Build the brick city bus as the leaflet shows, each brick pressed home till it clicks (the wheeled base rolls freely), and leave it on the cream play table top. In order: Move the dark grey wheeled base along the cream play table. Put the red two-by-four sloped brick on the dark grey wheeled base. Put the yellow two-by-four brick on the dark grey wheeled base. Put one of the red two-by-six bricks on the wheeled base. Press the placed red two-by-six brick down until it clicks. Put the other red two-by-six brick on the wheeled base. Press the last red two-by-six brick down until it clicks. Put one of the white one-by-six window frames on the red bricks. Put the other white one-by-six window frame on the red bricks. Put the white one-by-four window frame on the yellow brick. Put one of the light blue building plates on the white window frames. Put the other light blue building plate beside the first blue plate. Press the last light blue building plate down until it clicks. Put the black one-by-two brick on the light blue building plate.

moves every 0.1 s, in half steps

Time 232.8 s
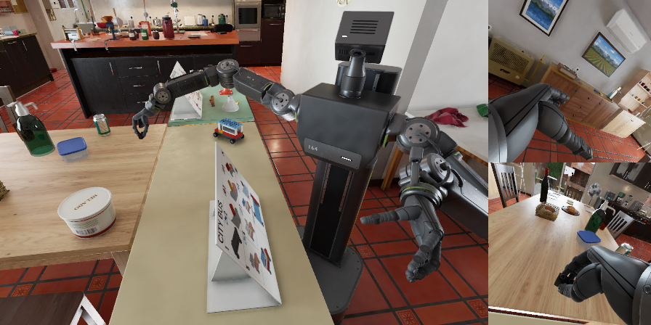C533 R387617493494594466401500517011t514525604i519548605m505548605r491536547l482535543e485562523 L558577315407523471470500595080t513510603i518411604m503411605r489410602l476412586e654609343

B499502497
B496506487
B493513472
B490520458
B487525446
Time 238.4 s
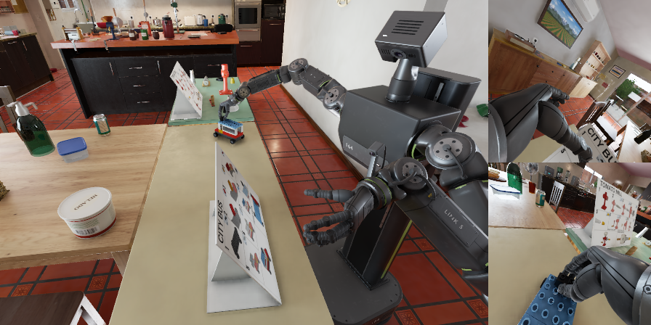C533 R470634574475593474423497564010t513525604i520548606m505548605r491536547l482535543e566567551 L530577334405523520521500598080t513510603i518411604m503411605r489410602l476412586e627609311

hold
hold
hold
R500508500t500509497i499495498m500496498
R500506500t499500500i500499500m500499500
R500502500t500499500i500501500m500501500
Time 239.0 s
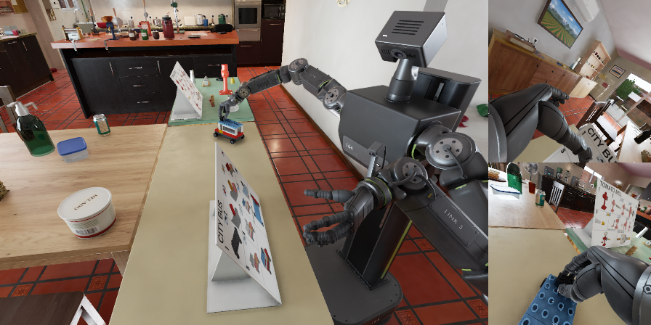C533 R470634574475593474423497564012t513524604i520549606m506549605r491536547l482535543e566567551 L530578334405523520521500598080t513510603i518411604m503411605r489410602l476412586e627609311

R502500499t500499500i500502500m500502500
R502496499t500498500i500503500m500503500
R502494499t500497500i500503500m500503500
R502486499t500491500i500510500m500510500r500498502l500499503
R503476500t500493500r500499503
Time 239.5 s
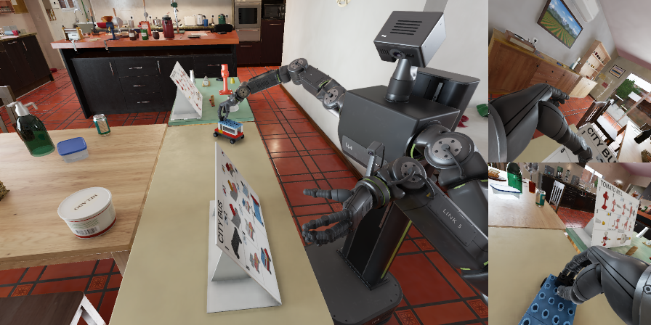C533 R470633574476594474423498564020t513521604i520554606m506554605r491536547l482535543e566567551 L530577334405523520521500598080t513510603i518411604m503411605r489410602l476412586e627609311

R506458498t499497501r500498506l501498505
R512444493t499501501m500502500r500500504l500500503
R530434477t500502500r500500502
R550432460r500500502l500500501
R570442444
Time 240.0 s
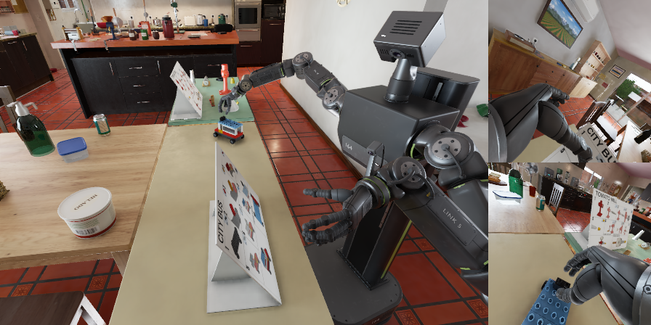C533 R473623571475594475423497564029t513518605i520561606m506560605r491535553l481534548e572558551 L530577335405523520521500598080t513510603i518411604m503411605r489410602l476412586e627609311

R583456434
R583468434r500500502l501500501
R575476440
R564480451
R551482461l500500501e529448473
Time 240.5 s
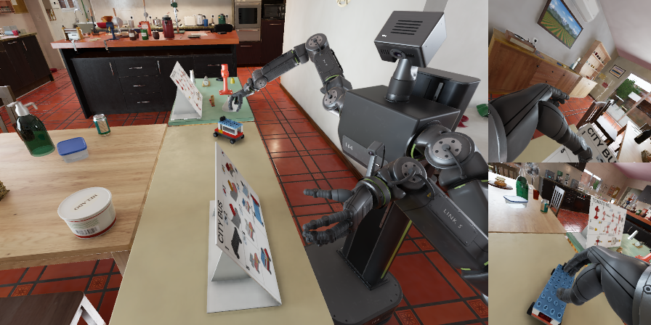C533 R487616560475594475423497564029t513518604i520561606m506560605r491534555l482533549e583540545 L530577334405523520521500598080t513510603i518411604m503411605r489410602l476412586e627609311

R537486472
R525490481
hold
hold
hold
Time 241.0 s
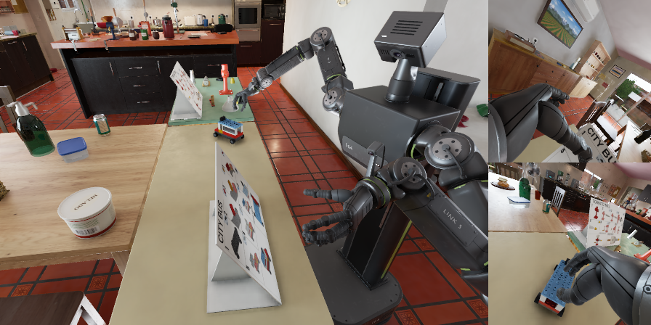C533 R493614555476594474423497564029t513518604i520561606m506560605r491534556l482533550e586535542 L530577334405523520521500598080t513510603i518411604m503411605r489410602l476412586e627609311

hold
R503498498
hold
hold
hold
hold
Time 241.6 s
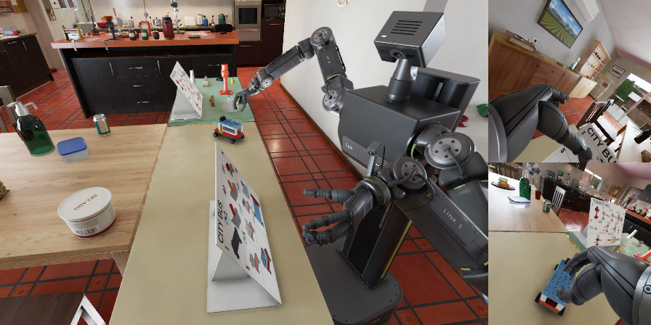C533 R493614555476594474423498564029t513518604i520561606m506560605r491534556l482533550e586535542 L530577334405523520521500598080t513510603i518411604m503411605r489410602l476412586e627609311

hold
hold
hold
hold
hold
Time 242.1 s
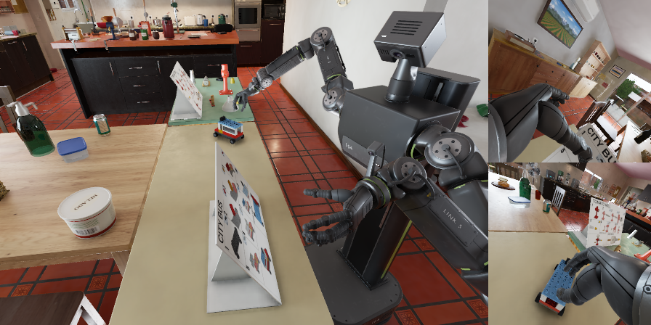C533 R493614555476594474423498564029t513518604i520561606m506560605r491534556l482533550e586535542 L530577334405523520521500598080t513510603i518411604m503411605r489410602l476412586e627609311

done
